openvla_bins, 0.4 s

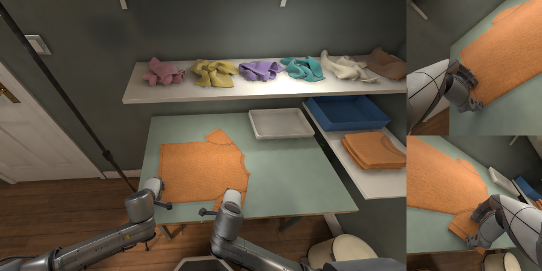R 100 296 743, 1 63 77, 36 -72 59, 44, tips 13 19 134, 25 79 136, 6 80 135, -11 80 131. L -189 261 774, 0 63 78, 7 78 -63, 44, tips 13 -20 135, 25 -79 136, 6 -80 135, -11 -80 131. Base. Camera 1575, 0 -65 -76

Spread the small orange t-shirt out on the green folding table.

130 123 131 128 128 128 62 127 124 128 128 122 128 128 124 128 128 123 128 128 124 132 128 128 128 61 127 131 127 128 133 128 128 133 128 128 133 128 128 128 128
